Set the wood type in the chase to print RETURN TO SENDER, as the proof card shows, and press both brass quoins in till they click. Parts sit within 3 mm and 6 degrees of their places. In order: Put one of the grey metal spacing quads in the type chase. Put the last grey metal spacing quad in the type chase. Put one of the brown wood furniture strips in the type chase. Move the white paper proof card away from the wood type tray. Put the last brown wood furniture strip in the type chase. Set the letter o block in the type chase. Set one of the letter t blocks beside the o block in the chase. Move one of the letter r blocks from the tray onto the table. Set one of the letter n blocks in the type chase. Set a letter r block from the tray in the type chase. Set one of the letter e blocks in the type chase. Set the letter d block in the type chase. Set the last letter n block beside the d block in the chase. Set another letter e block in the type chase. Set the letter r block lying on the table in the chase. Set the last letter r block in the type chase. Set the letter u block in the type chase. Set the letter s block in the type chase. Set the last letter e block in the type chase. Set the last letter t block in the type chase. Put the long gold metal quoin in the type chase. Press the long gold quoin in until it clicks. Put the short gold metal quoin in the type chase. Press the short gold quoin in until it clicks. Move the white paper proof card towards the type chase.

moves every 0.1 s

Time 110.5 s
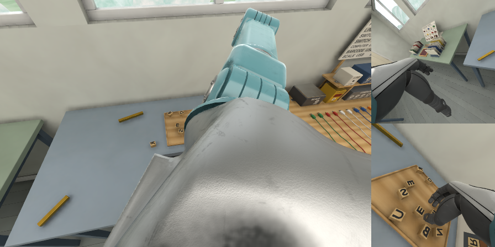C550 R511657379500600500473500596029t515525624i524569625m507569625e542541363 L380579195500600500594500466096t515512623i521394624m504394625e425578136 E430551

R500500500
R500501500500500500500
hold
R499502500
R496511499
R494521498
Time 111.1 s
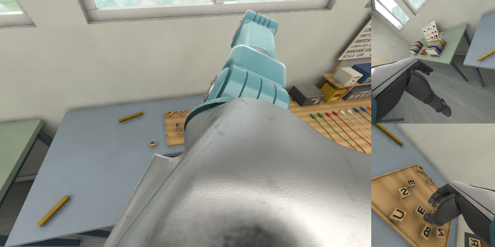C550 R510659379500600500473500596029t515525624i524569625m507569625e541543364 L380579195500600500594500466096t515512623i521394624m504394625e425578136 E430551

R495523498
R497518499t501503500i500498500m500497500
R498510499t501505500i500496500m500495500
Rt500505500i500496500m500495500
Rt500505500i500496500m500494500
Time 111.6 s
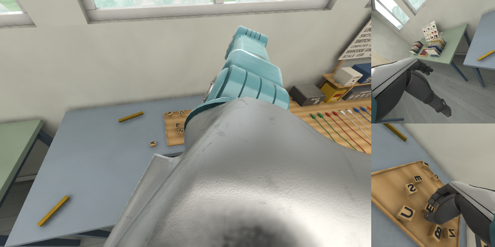C550 R508666378500600500473500596022t515529624i524566625m507565626e539551363 L380579195500600500594500466096t515512623i521394624m504394625e425578136 E430551

Rt500504500i500496500m500494500
Rt500499500i500496500m500499500
Rt500503499i500499500m500498499
Rt501509498i500498499m499496498
Rt501514496i499497498m499493497
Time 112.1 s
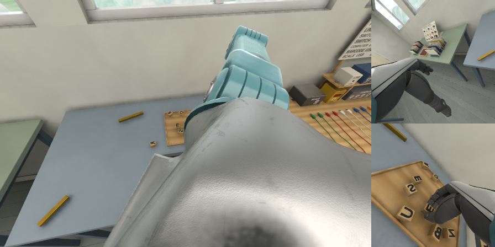C550 R508666378500600500473500596019t515529625i524564625m507563626e539551364 L380579195500600500594500466096t515512623i521394624m504394625e425578136 E430551

Rt501515496i499495498
R500498500m500492497
R500494500t501513496i499494499
R500488500
R499482500
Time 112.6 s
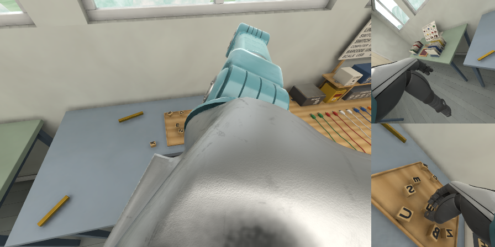C551 R509664378500600500473500596017t516531624i524564625m507563626e539549364 L380579195500600500594500466096t515512623i521394624m504394625e425578136 E430551

R496479490500494500500
R490479471500482500500
R484483453500471500500
R479488441500464500500
R477492435500460500500
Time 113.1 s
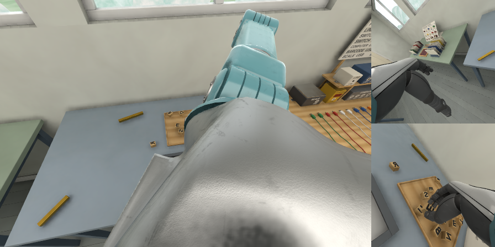C550 R502654361500600500440500580017t516531624i523564625m507563626e541542363 L380579195500600500594500466096t515512623i521394624m504394625e425578136 E430551

R476495434499458500500
R477498433499458500500
R476501433499458501500
R476503435499459501500
R478506438499461500500e486528500
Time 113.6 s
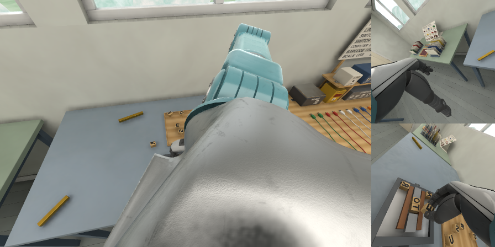C550 R490653326500600500401500517017t516531624i523564625m507563626e540551363 L380579195500600500594500466096t515512623i521394624m504394625e425578136 E430551

R482509449499468500500e485528499
R486510466500478500500
R494509481500489500500t500512496
R497504493499496500500
R500501498499499500500
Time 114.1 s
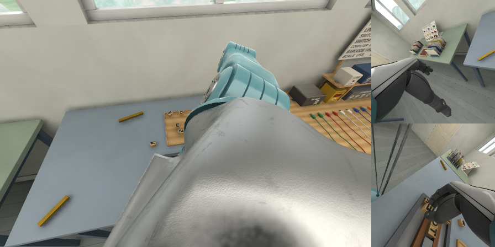C550 R484657310500600500402500482017t515531624i523563625m507562626e534561363 L380579195500600500594500466096t515512623i521394624m504394625e425578136 E430551

hold
hold
R499509501
R499518501
R499519500
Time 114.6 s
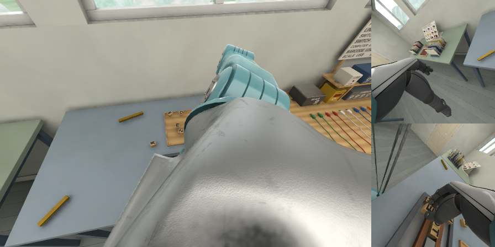C550 R484661310500600500402500482017t515531624i523563625m507562626e533563362 L380579195500600500594500466096t515512623i521394624m504394625e425578136 E430551

R500515499
R501510500
Rt500510498i500496499m499495498
Rt500503499i500499499m500498499
Rt500499500i500501500m500501500
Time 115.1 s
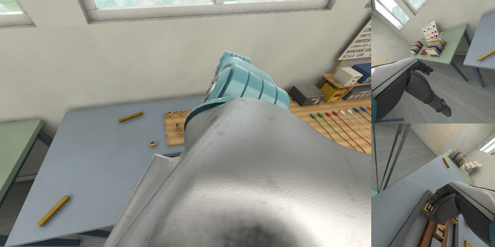C550 R484665310500600500402500482018t515530624i524563625m507563626e532566361 L380579195500600500594500466096t515512623i521394624m504394625e425578136 E430551

Rt500499500i500502500m500501500
R500500500t500499500i500502500m500502500
Rt500498500i500503500m500503500
Rt500498500m500504500
hold
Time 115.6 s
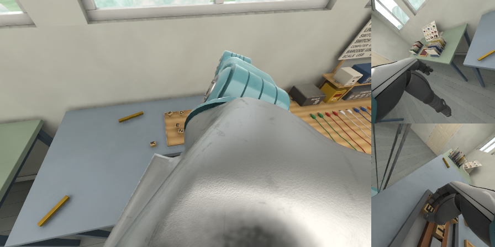C550 R484665310500600500402500482024t515527624i524567625m507565625e532566361 L380579195500600500594500466096t515512623i521394624m504394625e425578136 E430551

Rm500503500
R499498500m500503501
R499495500
R500489500m501503501
R501483500m500501500
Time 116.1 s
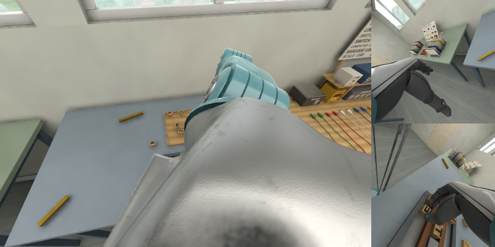C551 R484662310500600500402500482026t515526624i524567625m507569626e533565362 L380579195500600500594500466096t515512623i521394624m504394625e425578136 E430551

R497481509500507500500t500495500i500505500m500505499
R490483525500520500500m499504499
R485486540500533500500
R483490549500541500500
R483493553500544500500
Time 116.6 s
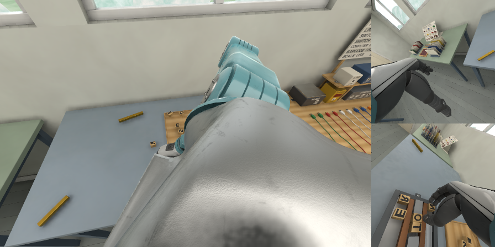C550 R478654327500600499405500532036t515522624i524572625m506573625e535558363 L380579195500600500594500466096t515512623i521394624m504394625e425578136 E430551

R484495554501545500500
R487496554501546500500
R490497554501546500500
R494498553500545500500e488503502
R498498553500545500500e487502502
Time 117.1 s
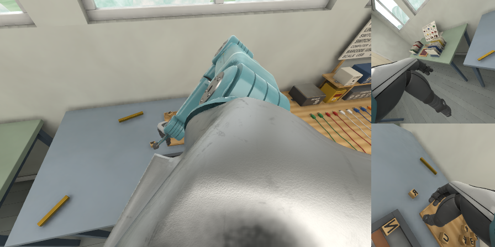C550 R473652356500600499459501591036t515522624i524572625m506573625e531558364 L380579195500600500594500466096t515512623i521394624m504394625e425578136 E430551

R503499553501546500500
R508500552501546499500
R512501552501545499500
R515501552500545500500
R518502552500545500500
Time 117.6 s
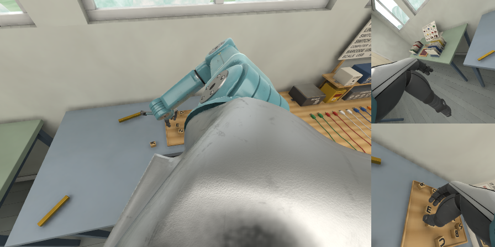C550 R478653384499600499541501591036t515522624i524572625m506573625e526560365 L380579195500600500594500466096t515512623i521394624m504394625e425578136 E430551

R522503552501545499500
R524504549501544499500
R524506546500541500500
R520507537500533500500
R514508525501522500500
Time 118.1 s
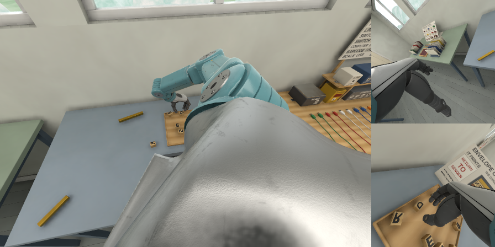C551 R489656406500600499590501543036t515522624i524572625m506573625e518567363 L380579195500600500594500466096t515512623i521394624m504394625e425578136 E430551

R508506514501512500500
R504503506501505500500
hold
hold
hold
R499511504e489506498
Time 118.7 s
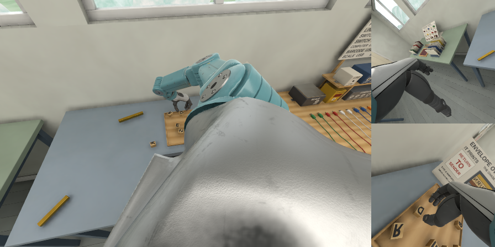C550 R491657409500600500593501536036t515522624i524572625m506573625e515569362 L380579195500600500594500466096t515512623i521394624m504394625e425578136 E430551

R497522507
R497524506
R499518502t500503500i500498500m500498500
R500510501t500506500i500496500m500496500
Ri500496500m500496500
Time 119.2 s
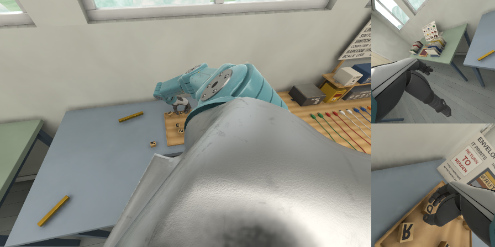C550 R490666411500600500593500536032t515524624i524571625m506571625e507576359 L380579195500600500594500466096t515512623i521394624m504394625e425578136 E430551

Rt500505500i500496500m500496500
R500500501t500504500i500496500m500496500
Rt500499500i500495500m500495500
Rt500503499i500499500m500499500
Rt501509498i499498499m500498499
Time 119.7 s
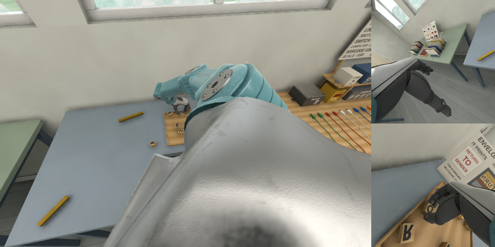C550 R490666411500600500593500536026t515526625i524566626m506566626e507576359 L380579195500600500594500466096t515512623i521394624m504394625e425578136 E430551

R500500500t502515496i499497498m500497498
Ri499495499m500496498
R500498500i500493499m500494498
R500494500t501511497m500493498
R500488500i499492498
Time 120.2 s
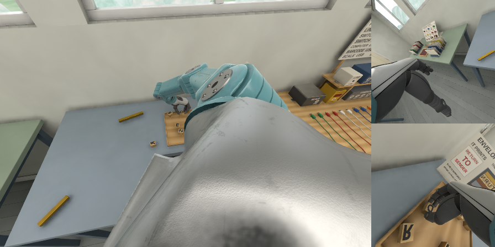C550 R490665411500600500593500536023t515529624i524567626m506568625e508575359 L380579195500600500594500466096t515512623i521394624m504394625e425578136 E430551

R500482500i499493498
R500480492500496500500
R500483475500490500500
R500486460500485500500
R500489447499480500500
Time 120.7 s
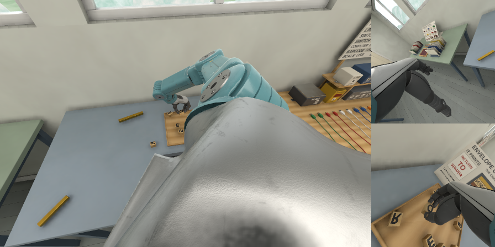C551 R490657404500600501589500545023t515529624i524567625m507567625e520566363 L380579195500600500594500466096t515512623i521394624m504394625e425578136 E430551

R501491438499476500500
R501494433499474500500
R500496431499473499500
R500498431499472499500
R500499431499472500500
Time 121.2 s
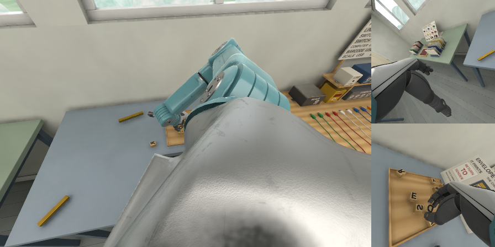C550 R490653368500600501556499583023t515529624i524567625m507567625e529560364 L380579195500600500594500466096t515512623i521394624m504394625e425578136 E430551

R500500430499473500500e494517496
R500501430499473500500
R499502431499473500500
R500503432499473500500
R500505434500474500500
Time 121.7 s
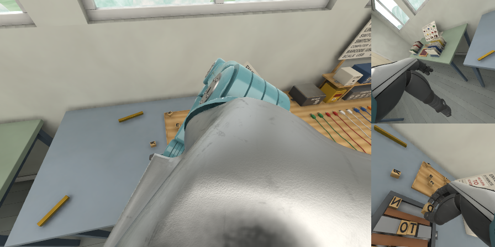C550 R490653331500600500509500600023t515529624i524567625m507567625e525575359 L380579195500600500594500466096t515512623i521394624m504394625e425578136 E430551

R500508440500477500500e483541476
R500509456500483500500e485530480
R500509474500489500500
R500507488
R500503496
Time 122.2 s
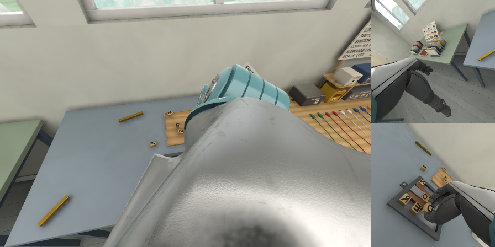C550 R490657311500600501482499598023t515529624i524567625m507567625e519589350 L380579195500600500594500466096t515512623i521394624m504394625e425578136 E430551

R500500500499500500500
hold
R500500500
R500504500
R501511499500499500500
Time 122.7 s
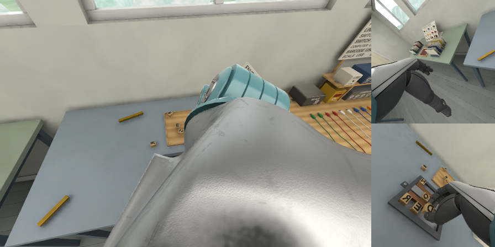C550 R490658311500600500482500598023t515529624i524567625m507567625e519589350 L380579195500600500594500466096t515512623i521394624m504394625e425578136 E430551

R501516499
R501516500
R497512500
R492506499
R489502497
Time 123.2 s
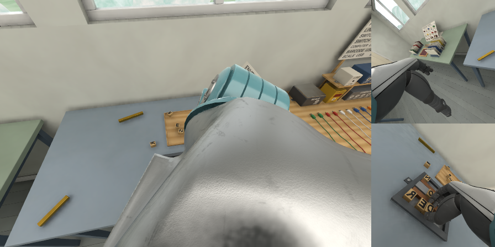C551 R489664311500600500481500598023t515529624i524567625m507567625e518591348 L380579195500600500594500466096t515512623i521394624m504394625e425578136 E430551

R488501497
R490501498t500506499i500497499m500497499
R494500499t500501500i500499500m500499500
Rt500499500i500501500m500501500
R499500500t500499500i500502500m500502500
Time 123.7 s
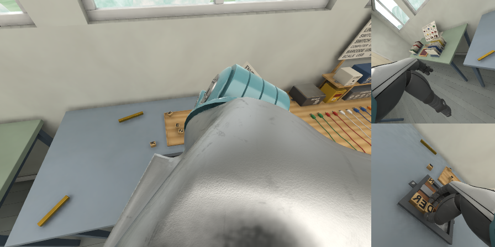C550 R485665310500600500481500598025t515527624i524567625m507567625e516593347 L380579195500600500594500466096t515512623i521394624m504394625e425578136 E430551

Rt500499500i500503500m500503500
Rt500498500i500503500m500503500
Rm500501500
hold
hold
R500497500
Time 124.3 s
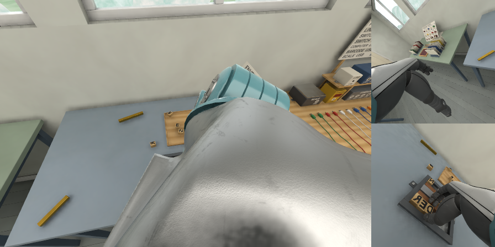C550 R485665310500600500481500598031t515525624i524571625m507570625e516593347 L380579195500600500594500466096t515512623i521394624m504394625e425578136 E430551

R500492500e497497503
R500486500t500499500
R500483503500502500500t500497500i500501500m500502500
R501482518500510500500
R504484536500520500500i500501500
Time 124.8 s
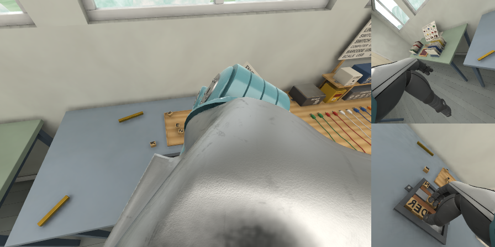C550 R485658313500600500487500599034t515522624i524571625m507572625e517589350 L380579195500600500594500466096t515512623i521394624m504394625e425578136 E430551

R507487550500528500500
R509491558500531500500e516463523
R513493560501531500500
R517494560501530500500
R524496557500527499500
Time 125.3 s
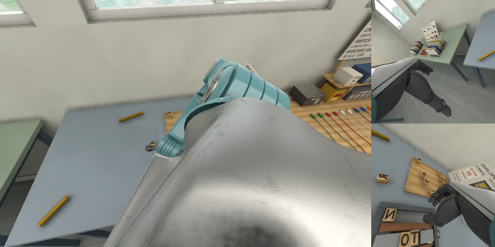C551 R491653342500600500540500592035t515522624i524572625m507572625e527570361 L380579195500600500594500466096t515512623i521394624m504394625e425578136 E430551

R530497554500525499500
R537499549500521500500
R543500545500518500500
R548501539500515500500
R551503535501512500500
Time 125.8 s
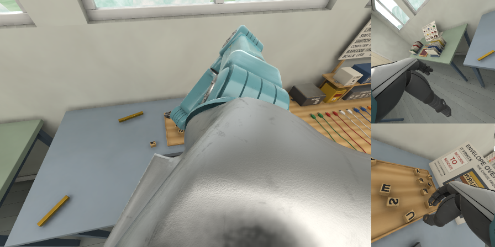C550 R511653367500600499571500571035t515522624i524572625m507572625e537550364 L380579195500600500594500466096t515512623i521394624m504394625e425578136 E430551

R551505530501508500500
R546506525500505500500
R533507517
R520508510500501499500
R509506504
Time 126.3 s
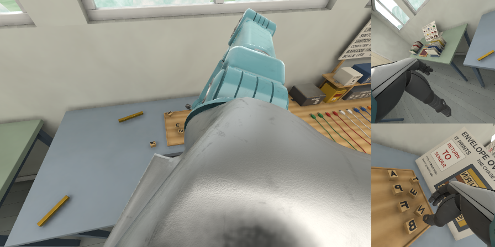C550 R531656378500600500577500564035t515522624i524572625m507572625e540543364 L380579195500600500594500466096t515512623i521394624m504394625e425578136 E430551

hold
R500500499
hold
hold
R498512503
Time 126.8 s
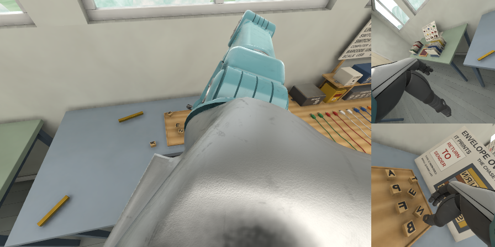C550 R532657379500600500577500564035t515522624i524572625m507572625e540543364 L380579195500600500594500466096t515512623i521394624m504394625e425578136 E430551

R495523505
R496524504
R498518502t500503500i500497500m500497500
R499510501t500505500i500495500m500495500
R499503501t500505500i500495500m500495500
